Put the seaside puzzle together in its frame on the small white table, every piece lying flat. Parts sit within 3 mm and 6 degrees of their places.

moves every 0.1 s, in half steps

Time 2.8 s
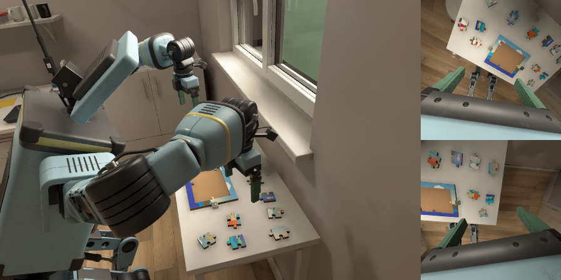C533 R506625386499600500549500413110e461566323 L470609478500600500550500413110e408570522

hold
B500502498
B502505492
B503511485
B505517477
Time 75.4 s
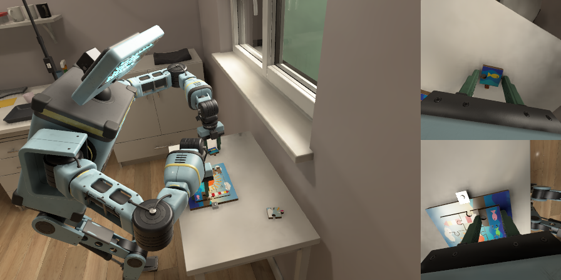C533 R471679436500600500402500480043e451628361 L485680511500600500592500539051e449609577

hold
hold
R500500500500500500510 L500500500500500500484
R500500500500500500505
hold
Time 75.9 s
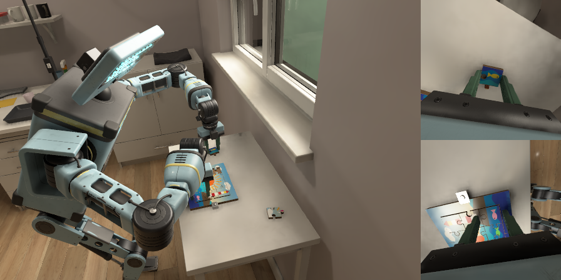C533 R471679436500600500402500480048e451628361 L485681511500600500592500539043e449609577

hold
R500496500 L500496500
R500488500 L500486500500500500504
R512486503 L497480495498498500500
R534492506 L494480490498492501500
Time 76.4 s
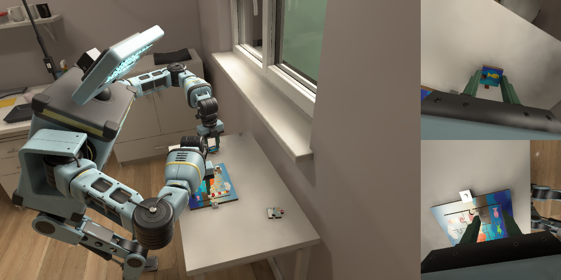C533 R473677436500600500402500480048e451627362 L485677511500600500591500541043e449608577

R539502507 L490484481500482502500
R525510506 L487486468500472502500
R508514502 L483486459498464501500e514490477
R500514500 L482488456498462501500e514490475
R500504500 L479490458497462503500e511492478
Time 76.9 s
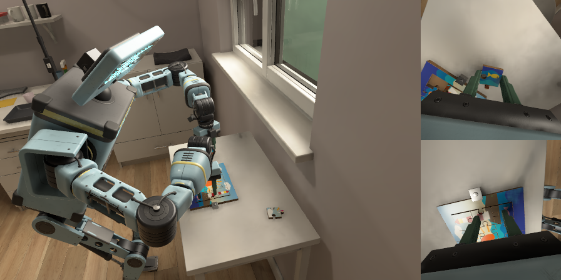C533 R478679437500600500402500481048e453628364 L481674501499600498576502565043e451606573

R500492500 L479490458497462503500
R507482498500494500504 L481492458500462502500
R521476491500486500500 L481494458501462502500
R546476480500470500503 L481494458500462502500
R574478466500450500500 L481496458500462502500
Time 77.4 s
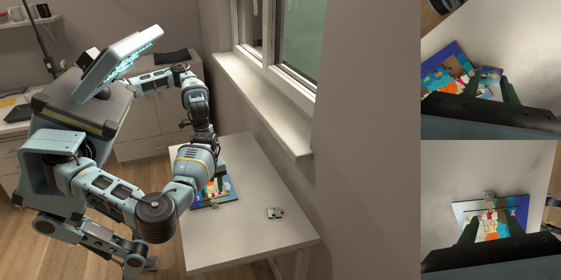C533 R485674434500600500407500464055e453625364 L476672490498600497548504588043e455605565

R592482459500436500504 L481498458501462502500
R597486458500434500500 L481498458502462500500
R596490460500432500500 L482500456500462500500
R596494460500432500500 L481500458500462502500e512494466
R599498458500432500500e519480531 L481502458500462502500
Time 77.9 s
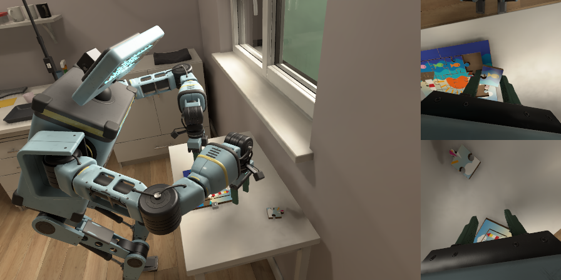C533 R511672422499600501445500417059e456621367 L470672479498600497514503599043e458604556

R597502458498432500500 L481502458501462502500
R596498460499436498500 L483502459502462500500
R586512461498440500500 L482510463501464502500
R571512470500450498500 L489508470500472500500
R548516481500466498500 L490512481500482500500
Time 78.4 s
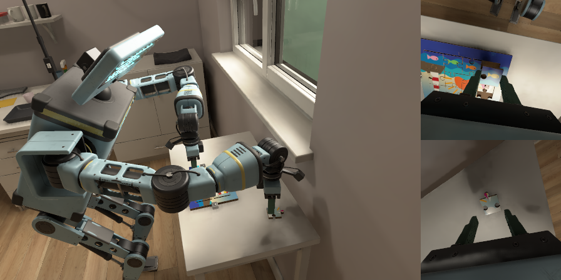C533 R533674412499600501494501400059e462618381 L466673469498600497483502599043e461604546

R525518490499482498500 L494514490500490500500
R511518497 L497512495
R504514501 L500510498
L500508500
R500502500 L500504500
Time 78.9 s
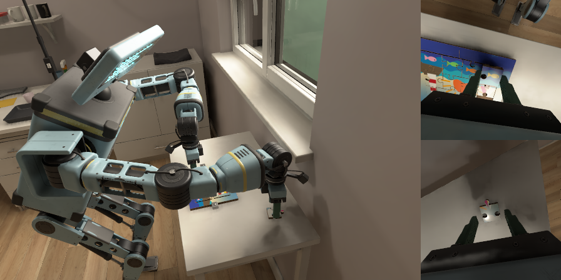C533 R535677412500600500499500400059e463619386 L466676468498600497480502598043e461605544

hold
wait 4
R500502500 L502500500
R500504500 L504502501
R500506502 L502504500
R500508502 L500504500
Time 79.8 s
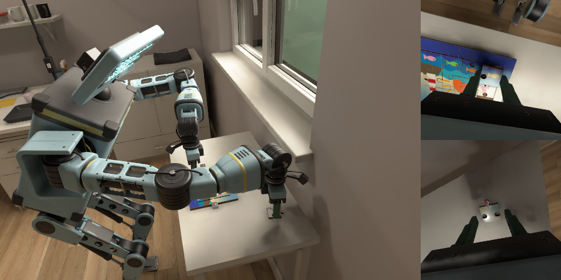C533 R535678412500600500499500400059e463619386 L466677468498600497480502598043e461606545

R498510501 L500506500
R498510500500500500493 L500506500
R500510500 L500506500
R500510500 L500506500502498499500
R500510500 L500508500505498497500
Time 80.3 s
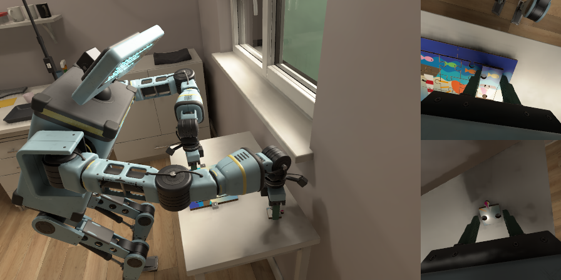C533 R535681412500600500499500400052e463621386 L466678468499600498479501598043e461606544

R500508500 L500506500505500497500
L500502500
R500502500 L500498500
hold
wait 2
R500500500500500500484 L500500500500500500510
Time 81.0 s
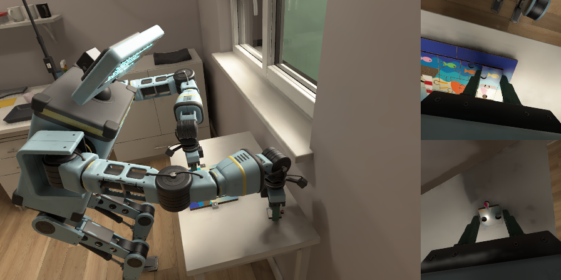C533 R535682412500600500499500400052e463621386 L466679468500600500480500598043e461606543

L500500500500500500506
hold
hold
R500494500 L500496500
R500486500500500500493 L500488500
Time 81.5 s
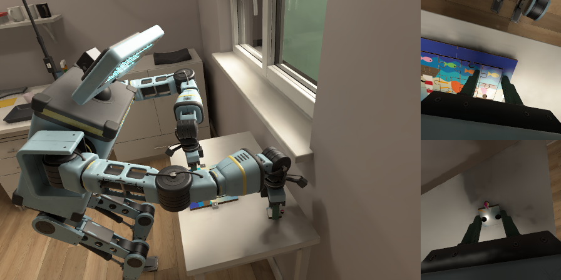C533 R535681412500600500499500400043e463621386 L466678468500600500480500598049e461606543

R497480503500494500500 L503486488
R491482512500480500500 L508494467
R479484528498456500500e496492483 L507504461
R464486545498428500500e494490476 L504510476
R453486557498412500500e495492478 L502512492
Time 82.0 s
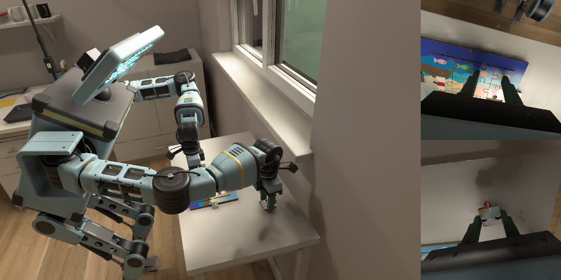C533 R529676419501600499539499408043e462619382 L468678462500600500480500598049e462606537

R452486560496406499500e496494485 L500514498
R453490559496406501500e498492493 L500506500
R453492557496406501500 L500490500
R453490559498406501500 L502482511500498500507
R452492560497406503500 L502478525500494500500
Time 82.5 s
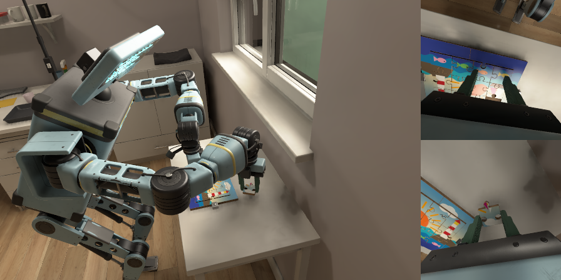C533 R516673435503600498596496473043e461617380 L468676463500600500479500598056e462606537

R452494560497406503500 L502478552500488500506
R452496560497406503500e506492518 L504476583500482500500
R453496559497406503500e506488518 L504474604500478500507
R452496560495406503500 L504474612500476500500
R450500560498406501500 L504478612500478500506
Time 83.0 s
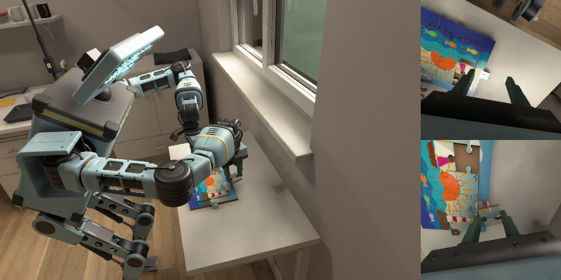C533 R503672452503600498582499557043e463616385 L469670488500600500461500592075e457602559

R453502559497408503500 L505480608500478500500e454482598
R453502557497408503500 L505482608502476500500
R453502559497406503500e506494536 L504482610502476500500
R453504557498408501500e504492534 L506484612502478500500
R456506553498416501500 L506486611500478500500
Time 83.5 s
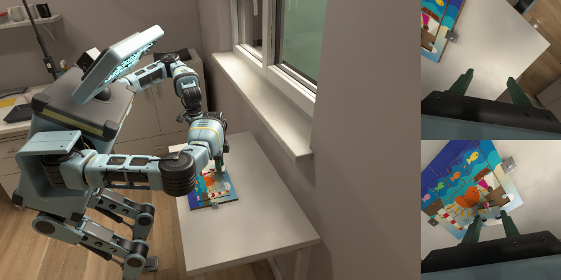C533 R490673467503600498510501599043e465615394 L470665517500600500443500582075e442598585

R465510543498432501500 L503490606500478502500
R476510529498454501500 L505492598502480500500
R488512516500476502500 L503496579502484500500
R497514505500490500500 L502502552500488500500
R500512500500498500500 L502506527
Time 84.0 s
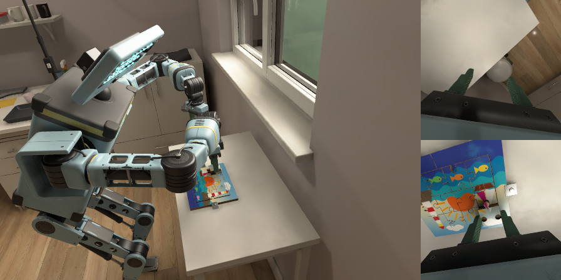C533 R486676472503600498480503598043e465617399 L471664538500600499431501572075e426601600

R500506498 L502504511502498500500
R500502498
hold
hold
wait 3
R502502500
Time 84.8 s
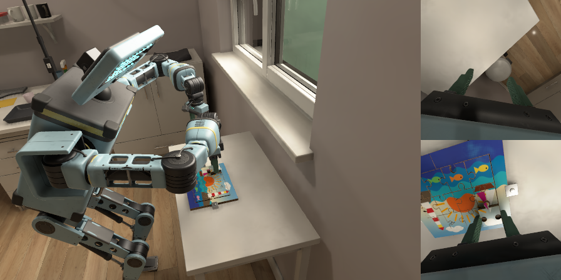C533 R486677472503600498480502598043e465618399 L471664539500600500430500572075e425601600

R502504500500502500500
R502506500
hold
R500506500
R500508500
